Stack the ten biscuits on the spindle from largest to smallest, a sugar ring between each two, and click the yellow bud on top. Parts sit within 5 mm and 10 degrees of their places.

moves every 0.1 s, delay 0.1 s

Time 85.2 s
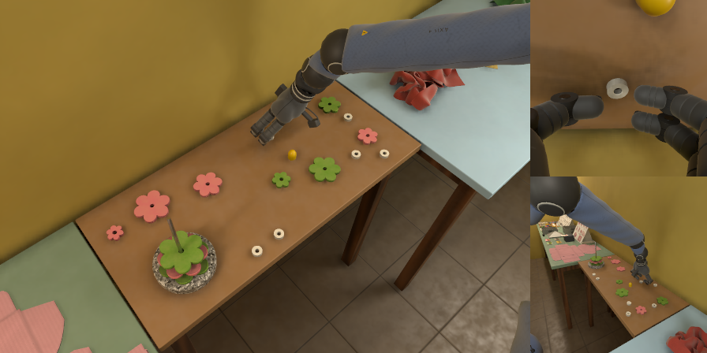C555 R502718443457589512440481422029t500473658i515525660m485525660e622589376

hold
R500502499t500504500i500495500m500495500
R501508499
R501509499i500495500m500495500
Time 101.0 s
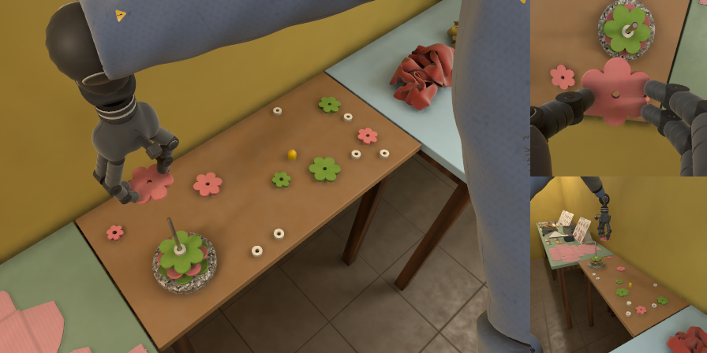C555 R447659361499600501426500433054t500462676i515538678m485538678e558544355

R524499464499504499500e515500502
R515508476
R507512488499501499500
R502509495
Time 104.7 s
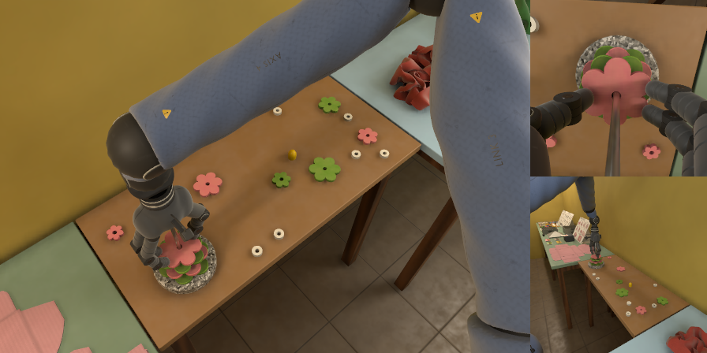C555 R456696348500600500422500437064t500456676i515543678m485542678e553560366

R501496499i500503500m500504500
R500489499t500499500m500501500
R500480499t500501500
R501469498
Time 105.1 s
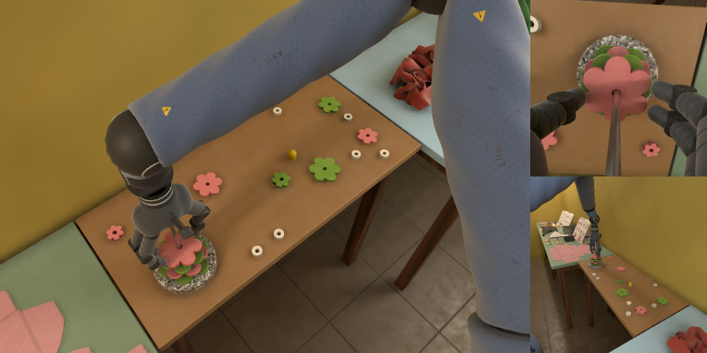C555 R455692348500600500422500437071t500452676i515545678m485546678e554559365

R501460498
R501454499
R500453499
R500456499
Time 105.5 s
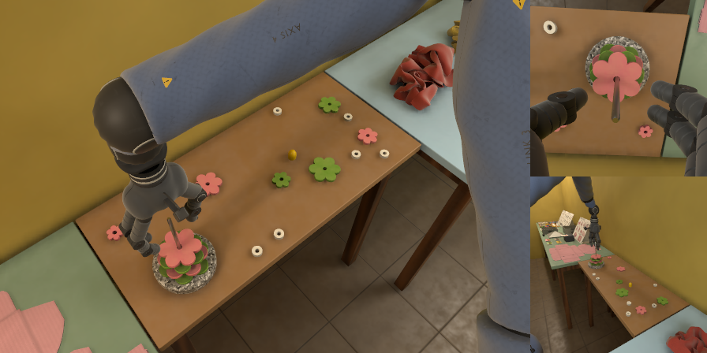C555 R456674348499600500422499437070t500453677i515545678m485546678e560551361

R500460499
R500469499
R501479499
R501489499
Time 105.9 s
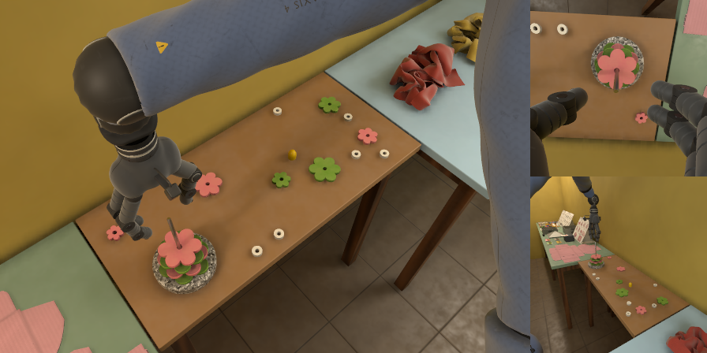C555 R456661348500600500422500437070t500453677i515545678m485546678e563545357

hold
hold
hold
Rt500493502i500506502m500506502
Rt500479504i500521503m500519503
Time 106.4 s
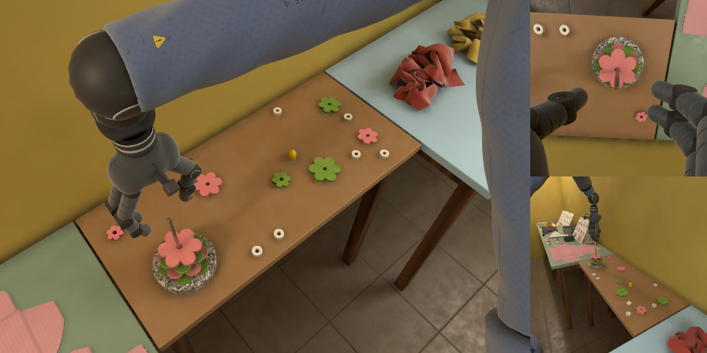C555 R456660348500600500422500437070t500453677i515545678m485546678e563545356

Rt500468503i500533502m500535502
Rt500465499i500534499m500536499
Rm500523498
Rt500487497i500515497m500514497
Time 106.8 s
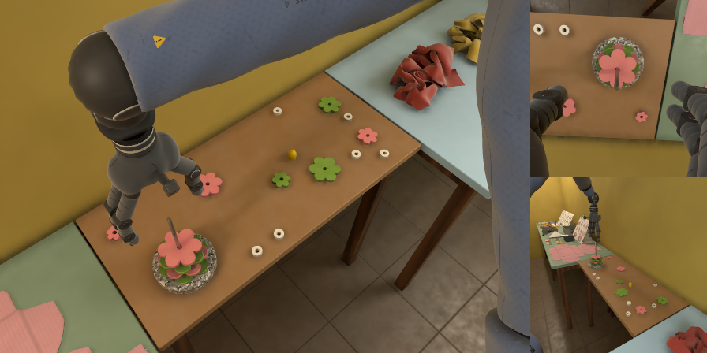C555 R456660348500600500422500437140t500418679i515580680m485581680e563545356

Rt500491497i500508498
Rt500495498
Rt500498499
R501497500t500505500i500496500m500496500
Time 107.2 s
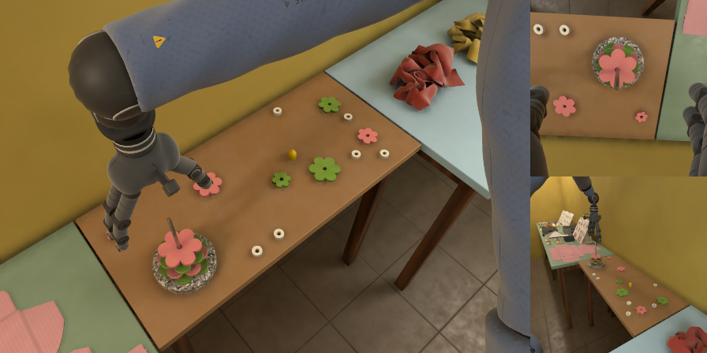C555 R456660348500600500422500437152t500408676i515590678m485590678e563545356

R502489502t500513500i500488500m500488500
R505483507t500512500i500488500
R511491522501499502500t500511500i500489500m500490500
R518504537501499503500t500507500i500489500m500490500
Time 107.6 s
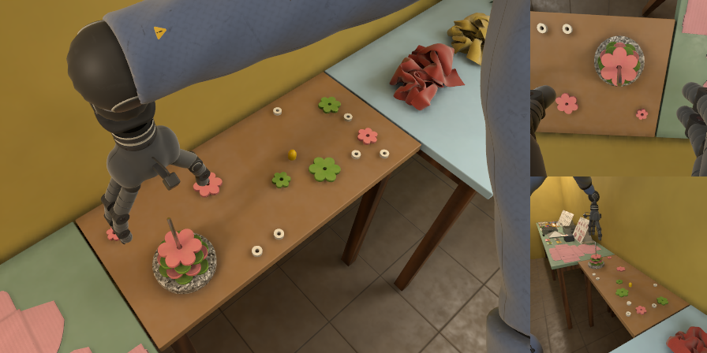C555 R457656351500600500422500437136t500420677i515578678m485579679e567544357

R522514545501499504500t500506500i500489500m500490500
R522518546502498504500t500505500i500489500m500490500e529521519
R522520544503498505500t500506500i500489500m500490500
R521519543504498505500t500507500i500489500m500490500
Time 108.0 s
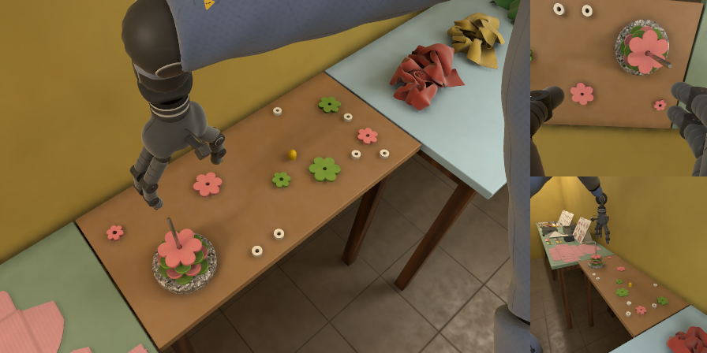C555 R465663371493600501424496435117t500428677i515566678m485568679e581553365

R522520543504498505500t500508500i500489500m500490500
R521520544504498505500t500508500i500489500m500490500
R521521544503498506500t500508500i500488499m500489500
R522521544503498506500t500508500i500488494m500489499e530525510
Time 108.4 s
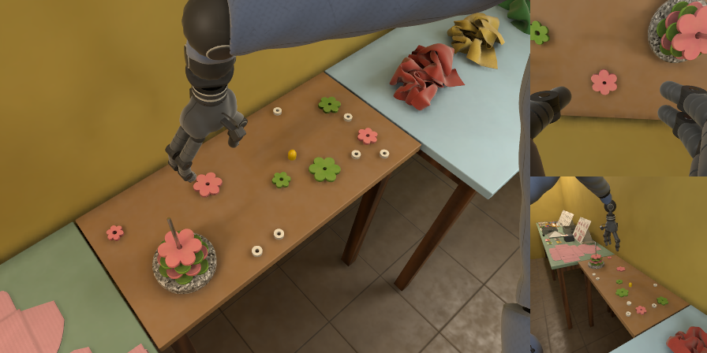C555 R474673390485599504427492432095t500437677i515553678m485556679e596565372

R522521544504498506500t500509500i500488489m500489494e528521507
R522519544504498505500t500509500i500487483m500488488e525518505
R522519544503498505500t500509500i500489487m500487483e523517504
R522521545503498506500t500511493i500490492m500489487e520517504
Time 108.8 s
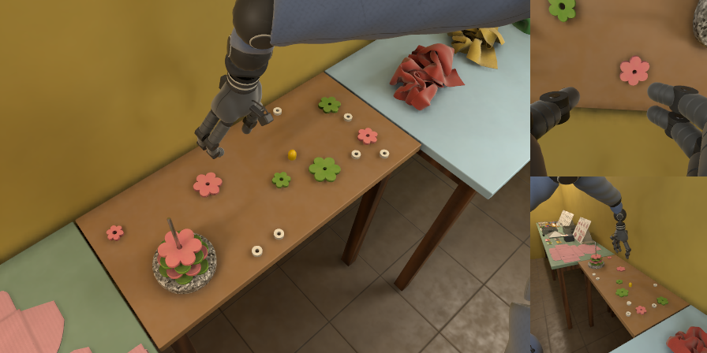C555 R483682410477597507430488429069t500447677i515536665m485540670e607573373

R522521545503498506500t500512489i500491498m500490493
R522520545504498506500t500512484i500494500m500491498
R522520545504498506500t500511487i500495500m500494499
R522520545503498506500t500509492i500498500m500495500
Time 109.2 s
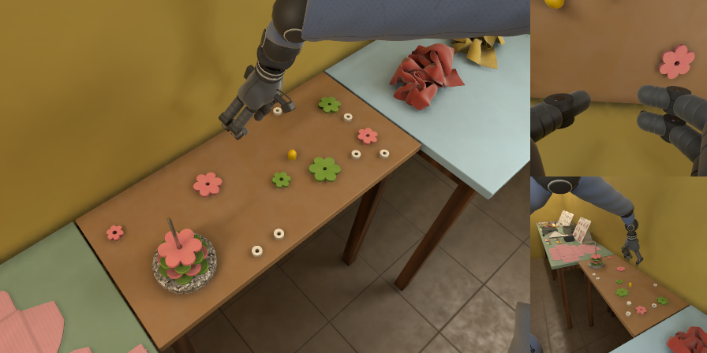C555 R492692430469595509434485426043t500462664i515526660m485528661e615579374

R522520544503498506500t500507497m500498500
R522520545503498506500t500506500
R522520544503499505500t500505500
R521521543503499504500
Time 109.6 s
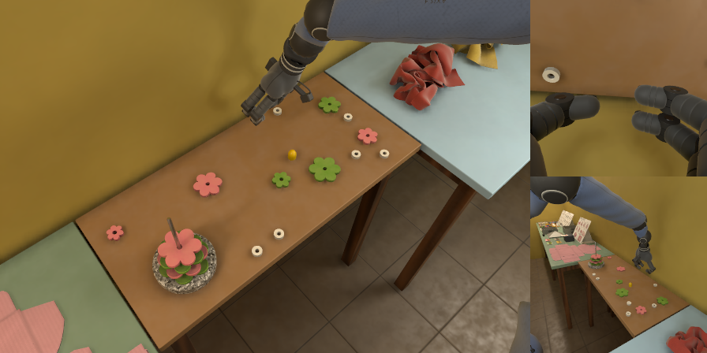C555 R501702449461591510438482424032t500471659i515525660m485525660e619585376

R519524539503499503500
R516527533502500503500t500501500
R510525521
R505518510
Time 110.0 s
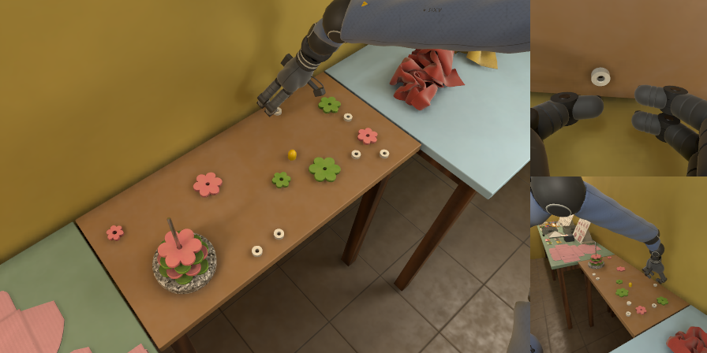C555 R508714465457589512440481423029t500473659i515525660m485525660e617593379

R502508501
R501500499
hold
hold
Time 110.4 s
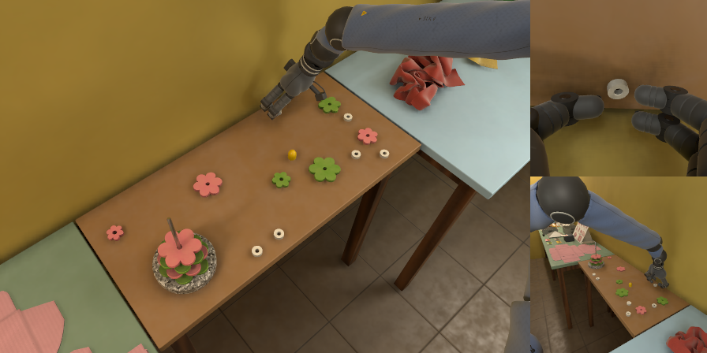C555 R509718467457589512439481423029t500474659i515525660m485525660e617594380

hold
hold
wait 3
R500504499t500505500i500495500m500495500
R499510499
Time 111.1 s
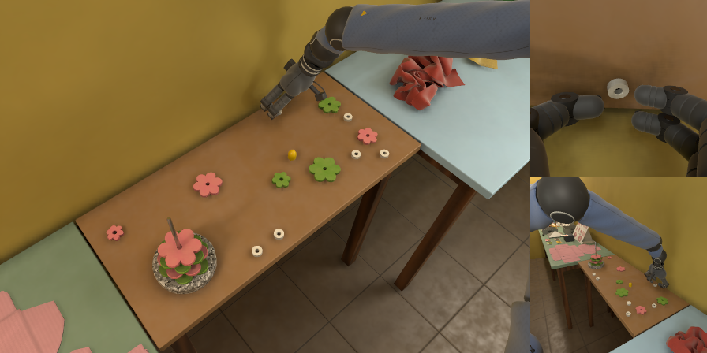C555 R508719467457589513439481423028t500474659i515524660m485524660e617594380

R500508499i500495500m500495500
Rt500503500i500495500m500495500
Rt500502500i500495500m500495500
R500498498t500503500i500495500m500495500
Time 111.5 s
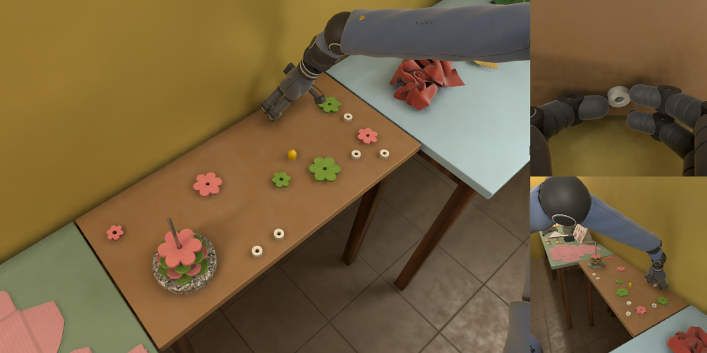C555 R508721467457589513439481423017t500479659i515518660m485518660e616595380

Rt500498500i500499500m500495500
Rm500495500
Ri500500499m500495499
Rm500495500
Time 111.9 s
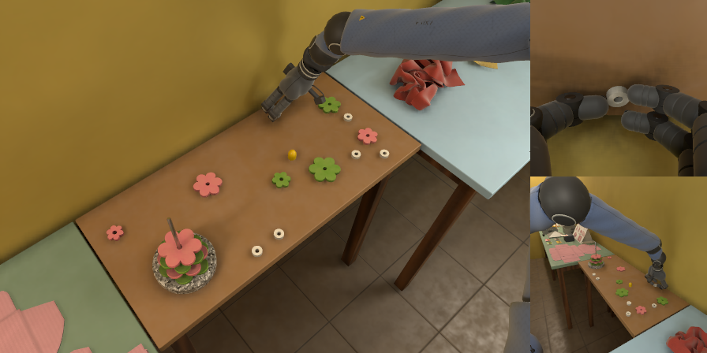C555 R508721467457589512439481423015t500478659i515518660m485512660e616595380

Rm500495500
Rt500502500i500499500m500500499
Rt500505499i500497499m500499499
Ri500496499m500499499
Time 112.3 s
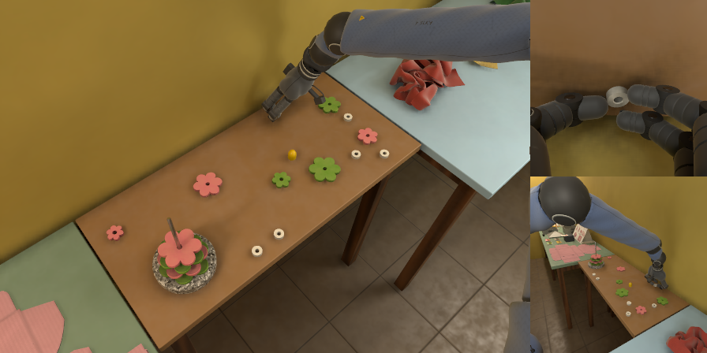C555 R508721467457589513439481423012t500479659i515518660m485509659e616595380

hold
R500496499t500504498
R499488496
R497478491t500504498i500494498m500499500
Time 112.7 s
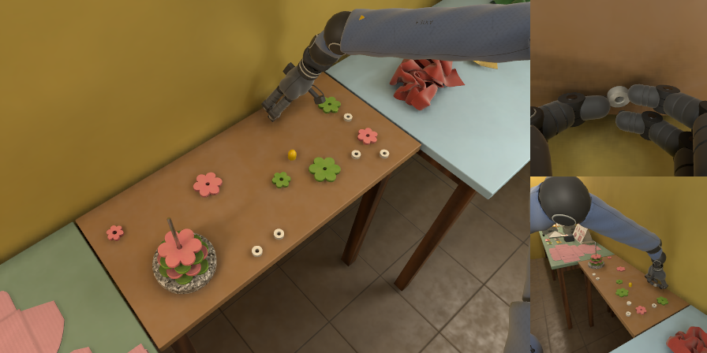C555 R508719466457589512439481423011t500480659i515518661m485508659e616595380

R493470480
R487468468
R483470460
R481474456t500504498i500494497
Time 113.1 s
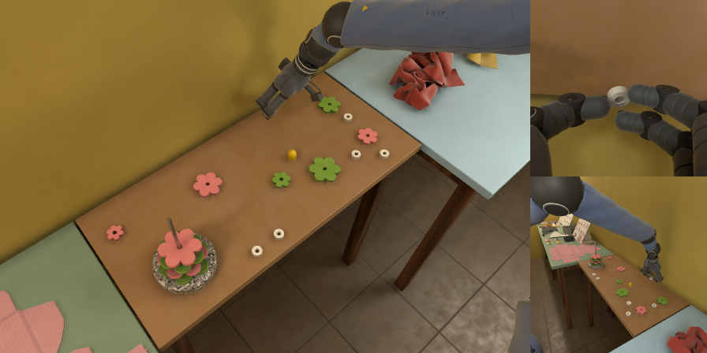C555 R502707454457589513439482423010t500480659i515518661m485507659e620587376

R481477454
R480476453m500499499
R480476454
R480475454t500505498i500493496
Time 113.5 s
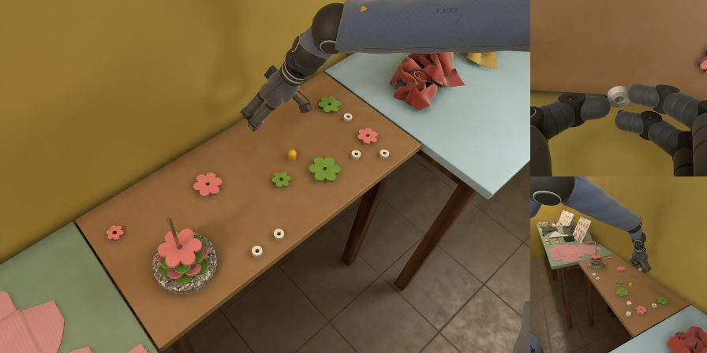C555 R494697435457589513439482423010t500480659i515518661m485507659e623582373

R481476454t500504498i500494497e497492497
R480477453t500504499m500501501
R480477454
R481476455
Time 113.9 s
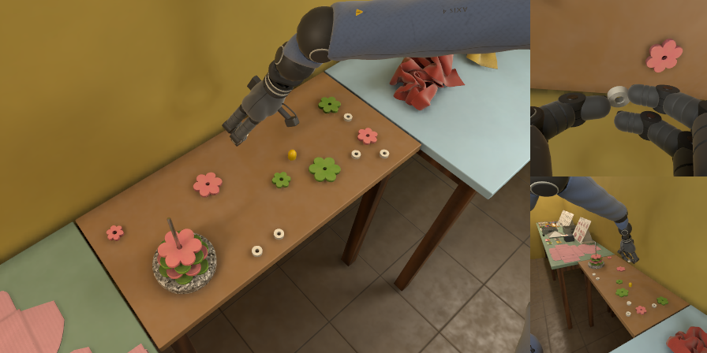C555 R485688415457589513439482423010t500480659i515518661m485507659e623578371

R481476454t500505497i500493496m500499499
R480476454t500504498
R480477454
R480477454
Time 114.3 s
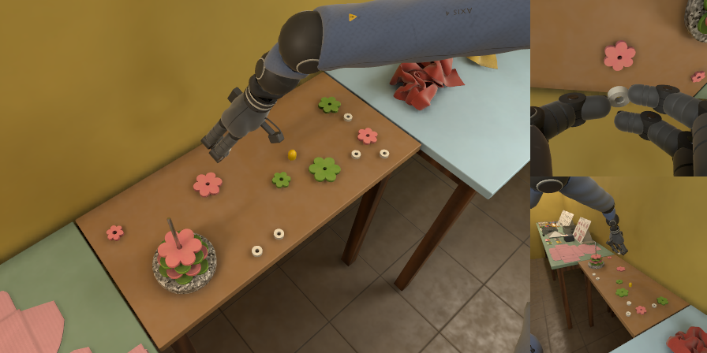C555 R476678396457589513439482423010t500480659i515518661m485506658e620576371

R480476454t500505497i500492496e483496503
R480476454t500506497m500499500
R480477454500499500500t500507496i500491495m500498499
R480477454i500490495
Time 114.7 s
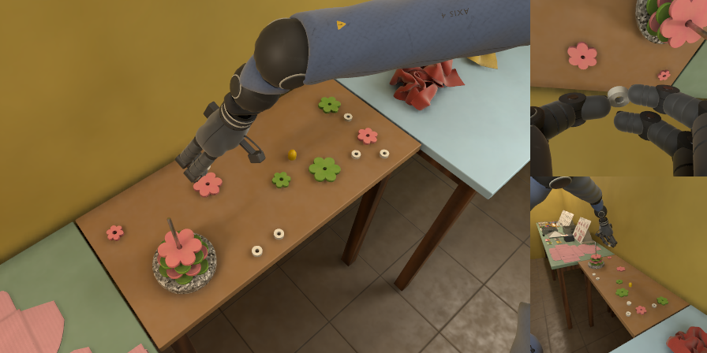C555 R467668376457589513439482423009t500480659i515518661m485506658e611573372

R480477454i500491495e475487499
R481479453i500490495e473481495
R481484454e472481494
R483491459
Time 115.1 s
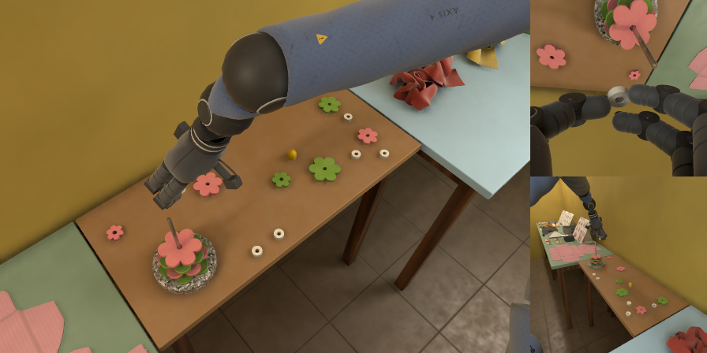C555 R458660356457589514439482423009t500481659i515518661m485505657e599564370

R490503474
R497512489
R500509498
Rt500505498i500492496m500501501
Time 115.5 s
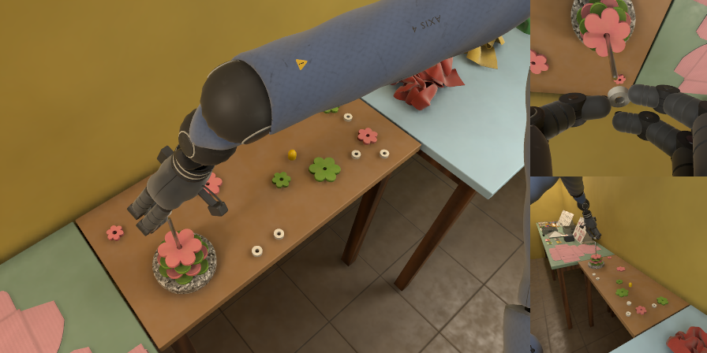C555 R455664350457589513439482423009t500481659i515518661m485505657e593563370

Rt500503499i500493497m500503502
R501498498
Rm500502501
Rt500503498
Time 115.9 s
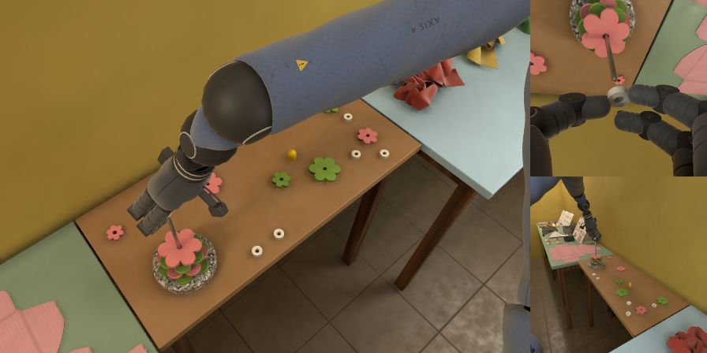C555 R455663350457589513440482422010t500480660i515518661m485507659e594563370

R501499499
R501499499
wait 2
R501504499500500499500
R501510498500500498500
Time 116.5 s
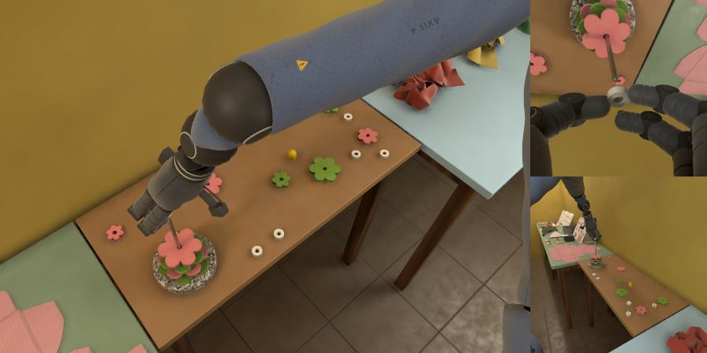C555 R455664350457589513439482423010t500480659i515518661m485507659e593563370

R501511498500500498500
R501508499500500498500
R501506499
R501506499
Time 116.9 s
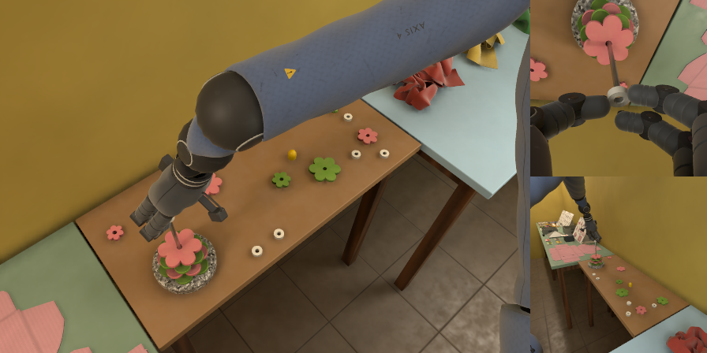C555 R455669350460591512439483423010t500480659i515518661m485507659e590563371

R501506499
R501508499
R501512499t500504499i500493496m500499500
R500517499m500499499
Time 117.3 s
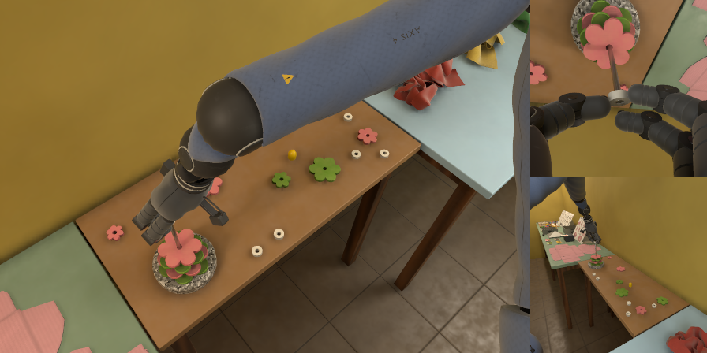C555 R456673349460591512439483423010t500480659i515518661m485507659e589566372

R500523500
R500530499t500504498i500492496
R500535499t500505498m500499500
R500536499i500491495m500499499e490521511
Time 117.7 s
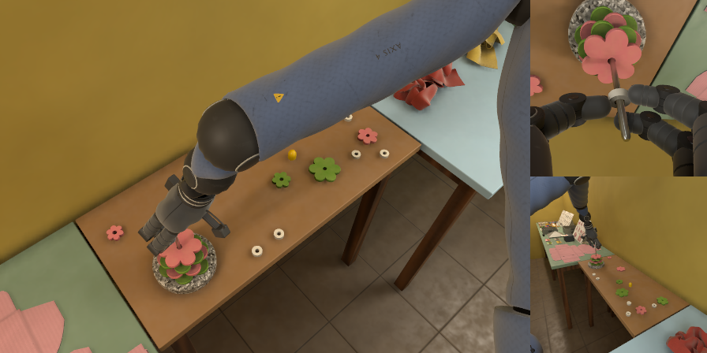C555 R455686350460591512439484423009t500481659i515518661m485506658e585572376

R501530499t500503498i500493496m500500501e492518509
R500522499t500504498i500492496e495516508
R501516499i500491496m500499500
R501510499t500502499i500493496m500501500
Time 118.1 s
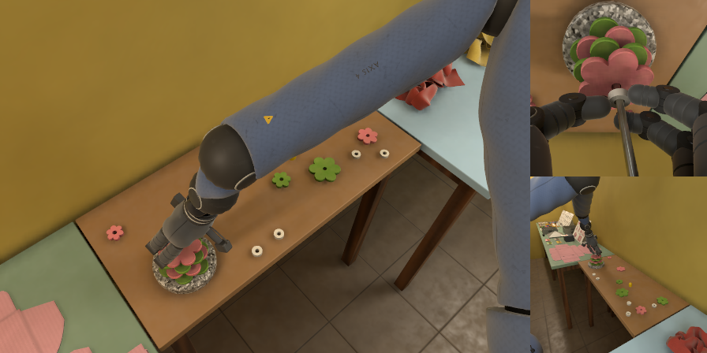C555 R455697350460591513439484423009t500481659i515518661m485506659e582577379

R500504499t500503499
Rt500502499
Rt500503499
Ri500493497
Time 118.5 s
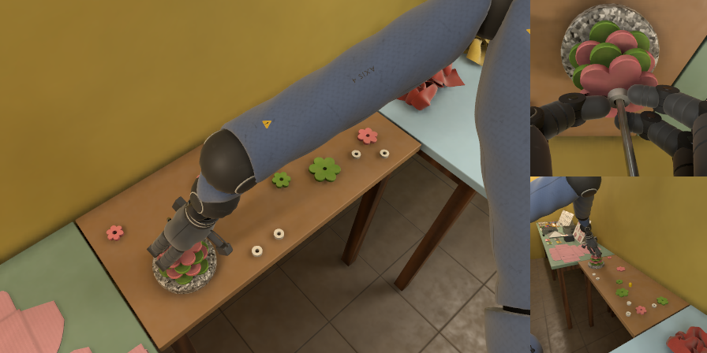C555 R455699350460591512439483423010t500480659i515518660m485507659e581578379

Rt500502499i500495498
R500499499t500501500i500498499
Rt500499500i500501500m500501500
Rt500497500i500502500m500502500
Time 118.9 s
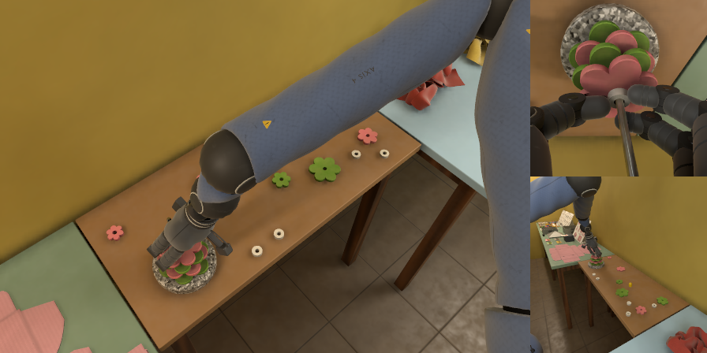C555 R455699350460591512439483423010t500480659i515518660m485507659e581578379

Rt500496500i500504500m500504500
Rt500495500i500505500m500505500
R501496499t500495500i500508500m500514501
R501489499i500507500
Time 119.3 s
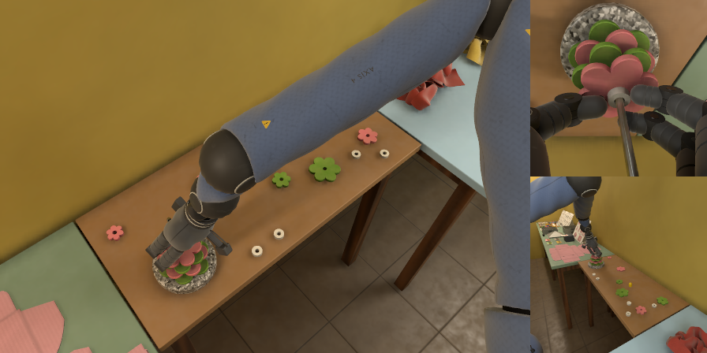C555 R455699350460591512439483423020t500475659i515523660m485513659e581578379

R501479499t500499500i500502500m500510501
R501467499t500501500i500498500
R501458499
R500452499
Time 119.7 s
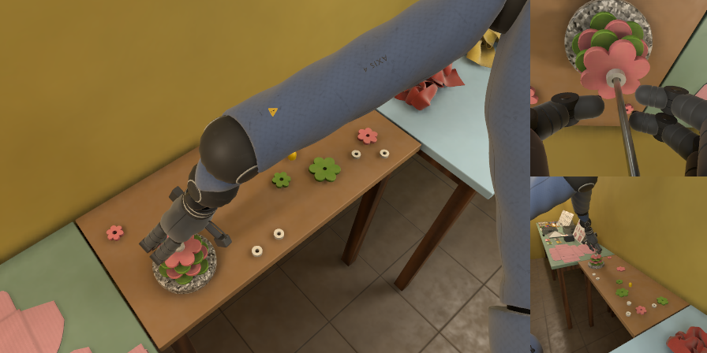C555 R455686350459590512439483422027t500474659i515524660m485523660e586572376

R500450499e512477487
R501453499e512477486
R500457498e511482488
R500467499
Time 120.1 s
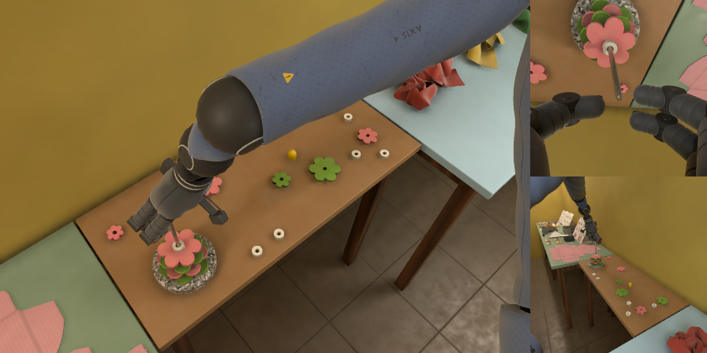C555 R455666349459590512439483422026t500475659i515524660m485523660e591562370

R500478500
R500489499
hold
R501498499
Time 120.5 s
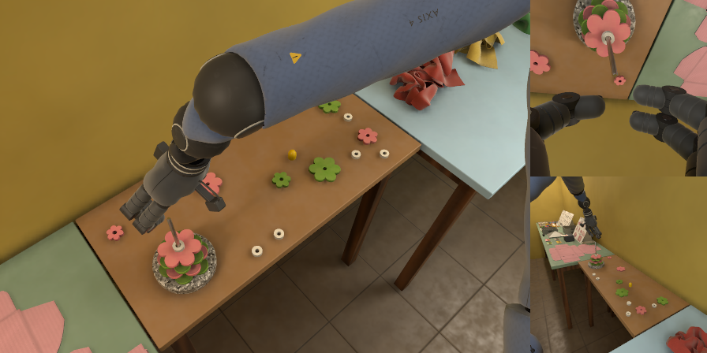C555 R455661350460591512439483423026t500475659i515524660m485523660e592559368

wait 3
R501498498
hold
R501498498
hold
hold
Rm500501500
Rt500493507i500508507m500508507
Rt500472519i500528518m500529518
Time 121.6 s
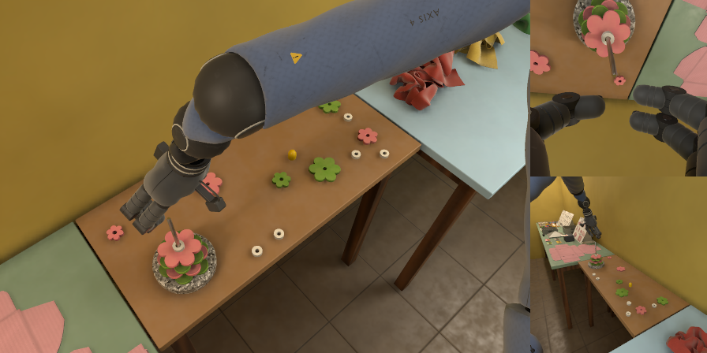C555 R455661349460591512439483423026t500475659i515524660m485523660e592559368

Rt500451520i500552519m500552520
Rt500448512i500557511m500558511
Rt500464502i500541501
Rt500477496i500520497m500520497
